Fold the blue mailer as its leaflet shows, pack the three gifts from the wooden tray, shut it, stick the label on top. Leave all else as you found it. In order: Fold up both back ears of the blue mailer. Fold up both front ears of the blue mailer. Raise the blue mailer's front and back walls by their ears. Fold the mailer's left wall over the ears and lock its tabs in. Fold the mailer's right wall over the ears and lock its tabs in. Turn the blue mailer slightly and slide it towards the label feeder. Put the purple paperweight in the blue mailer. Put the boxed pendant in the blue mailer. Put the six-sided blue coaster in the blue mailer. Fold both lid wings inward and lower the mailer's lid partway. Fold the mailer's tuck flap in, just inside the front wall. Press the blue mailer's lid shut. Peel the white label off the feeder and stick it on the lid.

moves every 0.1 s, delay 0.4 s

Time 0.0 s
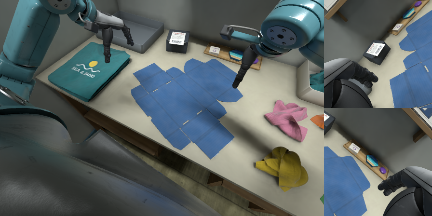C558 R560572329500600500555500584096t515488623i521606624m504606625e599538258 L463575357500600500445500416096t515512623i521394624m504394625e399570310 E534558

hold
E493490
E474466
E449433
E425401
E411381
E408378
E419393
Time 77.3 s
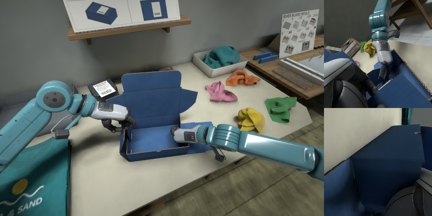C547 R519626335491569572401500487000t516538624i522550625m502549624e610578274 L469600319518598505404518478001t517468608i520450607m506455563e392584266 E500547

Lt499526501i503471498m499444522
Lt499514498i504489498
Lt500508498i503496499m500488499
Lt500506498
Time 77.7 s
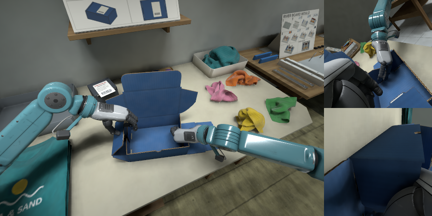C547 R519626335491569572401500487000t516538624i522550625m502549624e610578273 L470601319518598505404519478050t516492624i517414627m505439615e393584266 E500547

Lm500499500
L500500501t500497501i500502501m500502500
L498496499500502500500t500490503i500508501m500508500
L495490497500503500500t500487503i500511501m500512500
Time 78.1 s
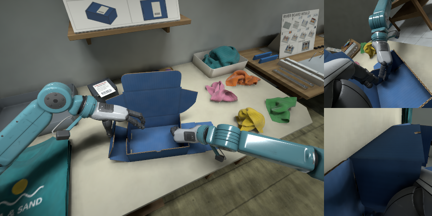C547 R519626335491569572401500487000t516538624i522550625m502549624e610578273 L469601319519598505404519478096t515514622i521396625m504394625e392584265 E500547

L490484493500505500500t500495501i500512500m500512500
L485481490500506499500i500511500m500512500
L478485488500505496500t500502500i500511500m500512500
L472491487500503494500i500511500m500512500
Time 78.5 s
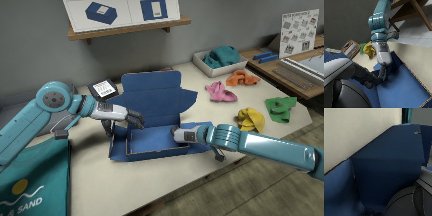C547 R519626335491569572401500487000t516538624i522550625m502549624e610578273 L469600319519598505404519479096t515512623i521398625m504397625e392584265 E500547

L469497487501501492500i500511500m500512500
L468501488501500490500t500495501i500500499m500499500
L469505488501499489500t500484501i500504499m500501499
L469509489501499489500t500498500i500504500m500504500
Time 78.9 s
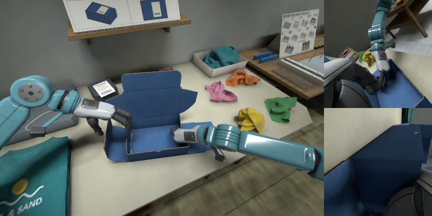C547 R519626335491569572401500487000t516538624i522550625m502549624e610578273 L462593314523597504404523487077t515507624i521416626m504415625e387580263 E500547

L472516491501499489500t500497499i500505500m500505500
L476522494501500489500t500495499m500504501
L482528497501500490500t500492499m500502500
L488531499501500491500t500490499
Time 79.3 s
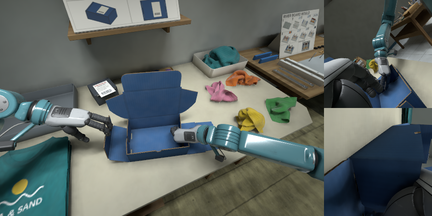C547 R519626335491569572401500487000t516538624i522550625m502549624e610578273 L449593308537593506408537487062t515498626i521422625m504420625e379577247 E500547

L494531500500500494500t500489500
L500527501500500496500t500494500i500503500m500502500
L503521502t501484498i500511498m500506498
L503514501t500497500i500499500m500499500
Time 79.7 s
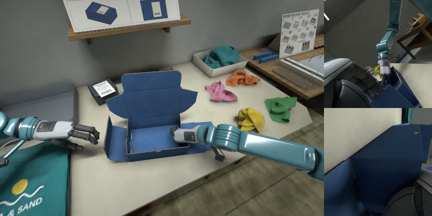C547 R519626335491569572401500487000t516538624i522550625m502549624e610578273 L440602306551586509415551487052t515493624i521426625m504425625e379581235 E500547

L502507501t500498501i500496501m500498501
L500503501500500500500t500503501
Lt500501500
hold
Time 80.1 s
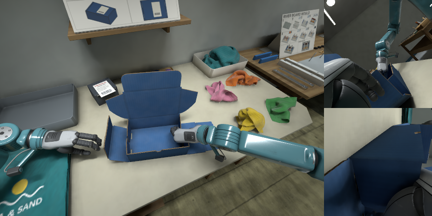C547 R519626335491569572401500487000t516538624i522550625m502549624e610578273 L440612306556583509418556488034t515479624i521432624m504429624e383587233 E500547

hold
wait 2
L500501502
hold
hold
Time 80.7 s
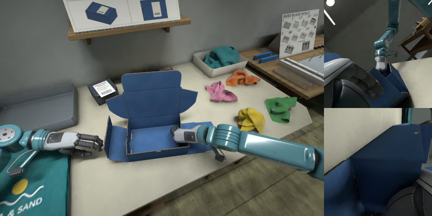C547 R519626335491569572401500487000t516538624i522550625m502549624e610578273 L440613306556583509418556488041t515481624i521426626m504425626e384588233 E500547

hold
L508500502499501500500
L515500502
L519496503
L519491503500500499500
L520490503
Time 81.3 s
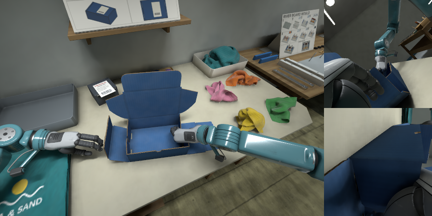C547 R519626335491569572401500487000t516538624i522550625m502549624e610578273 L440613306555583509418556488041t515481624i521426626m504425626e384588233 E500547

L521491504
L527493505
L533495505i500499500
L533498505
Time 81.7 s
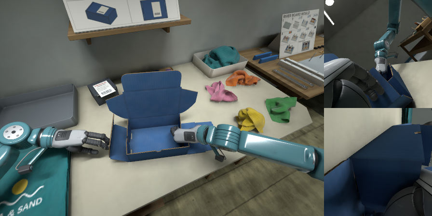C547 R519626335491569572401500487000t516538624i522550625m502549624e610578273 L447612307556583508418556488040t515481624i521426626m504426626e385590235 E500547

L528501505500500500500e509505512
L522503504500500501500m500499500
L517504502500500502500
L514506502500500504500
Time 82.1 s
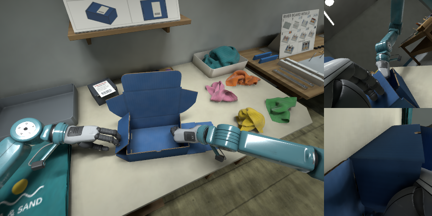C547 R519626335491569572401500487000t516538624i522550625m502549624e610578273 L458608309556582508418557488040t515481624i521426625m504426626e388592240 E500547

L511509502499500506500
L509511502498500511500t500499500
L508512502498500516500
L506512502497500518500
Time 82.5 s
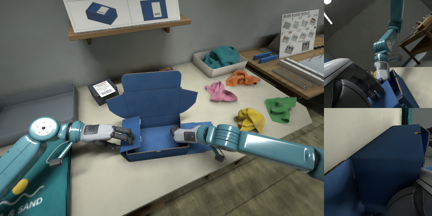C547 R519626335491569572401500487000t516538624i522550625m502549624e610578273 L468609310555583508418555488041t515482624i521425626m504426625e391594244 E500547

L504513501497500519500
L504512501497500519500
L504510501498500518500
L504508502498500518500
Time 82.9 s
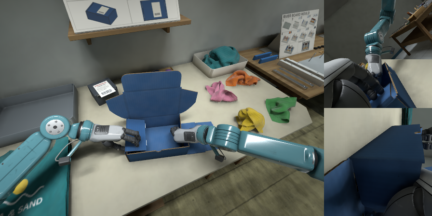C547 R519626335491569572401500487000t516538624i522550625m502549624e610578274 L472613310542591506410542487041t515481624i521425626m504425625e392593249 E500547

L503507501498500517500
L502504501498500511500m500501499
hold
hold
